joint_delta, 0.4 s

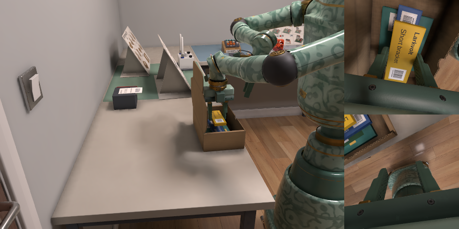R joints 81 24 -95 127 98 -116 149, 355 -61 936, 24 -3 -97, -12 -99 0, 50. L joints 81 17 -93 84 106 -97 15, 487 58 882, -1 0 -100, -99 -13 1, 44. Torso joints 349. Base. Camera 607 1050 1370, 5 -90 -43, -100 -4 -4

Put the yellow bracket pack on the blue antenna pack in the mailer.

R500500500500500500499500 L464490497467456532471498 B500500500
